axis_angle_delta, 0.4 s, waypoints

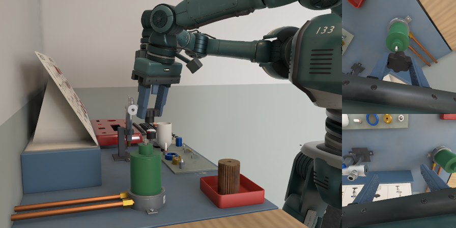R 539 -195 1145, 10 3 -99, -24 97 0, 89. L 584 56 1111, 16 -21 -97, 83 55 2, 44. Base. Camera 733 782 1216, -26 -95 -15, -96 26 0

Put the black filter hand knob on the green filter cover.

right position: -0.3 -1.6 0.3; rotation: -0.45 0.84 -0.29 0.2
left position: 0.6 -2.1 -3.1; rotation: -0.52 -0.27 0.81 3.0; gripper: 3.3
base: 0.0 0.0 0.0
